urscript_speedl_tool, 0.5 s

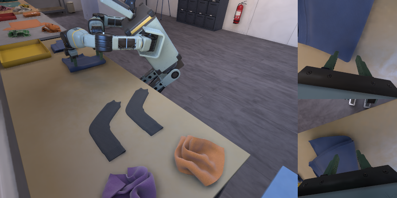R -389 556 1266, -14 98 17, 60 22 -77, 53. L -549 554 1149, -13 98 16, 61 21 -76, 54. Base. Camera 626, 0 61 79, 100 0 0

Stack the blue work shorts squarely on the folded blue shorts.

speedl(in_tool([-0.002, 0.022, 0.064, 0.01, -0.01, 0.00]), a=5) # right
rq_move(132) # right
speedl(in_tool([-0.003, 0.012, 0.067, 0.02, 0.00, 0.00]), a=5) # left
rq_move(130) # left
set_base([0.000, 0.000, 0.000])
